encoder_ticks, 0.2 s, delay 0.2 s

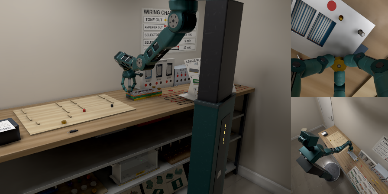R joints 15 44 53 -39 -94 -95, 571 -200 56, 1 1 -100, 24 97 1, 18, tips 0 -18 151, 14 8 151, -14 8 151. Torso joints 743. Base. Camera -476 1026 503, 57 -77 -29, -80 -60 2
2216,2543,2649,1599,976,973,18,0,-18,151,14,8,151,-14,8,151,743,0,0,2048

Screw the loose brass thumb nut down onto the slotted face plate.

2217,2504,2728,1606,1022,855,23,0,-22,152,18,10,151,-17,10,151,743,0,0,2048
